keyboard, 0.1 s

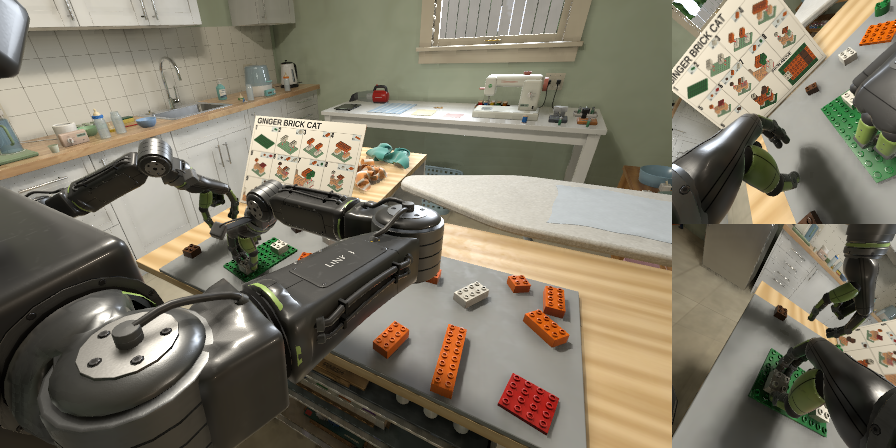R -238 453 617, -4 100 4, -73 -6 68, 25, tips 16 24 124, 25 64 125, 7 64 125, -10 43 56, -22 41 51. L -325 403 743, -1 100 1, -65 0 -76, 45, tips 15 -17 124, 23 -76 125, 6 -77 125, -10 -40 66, -22 -39 60. Base. Camera 490, -3 51 86, 100 6 0

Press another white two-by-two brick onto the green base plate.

R> x15 L> x1
